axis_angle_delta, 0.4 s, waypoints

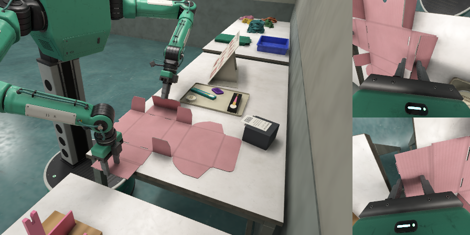R 603 -301 817, -1 7 -100, -22 97 7, 50. L 502 143 886, 9 -41 -91, -21 88 -42, 30. Base. Camera 1130 -715 1422, -46 72 -52, 82 57 5

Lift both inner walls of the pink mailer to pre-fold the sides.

right position: -0.2 0.2 0.2; gripper: 5.0
left position: -2.0 8.0 -0.6; rotation: -0.93 -0.36 0.01 2.5
base: 0.0 0.0 -0.1
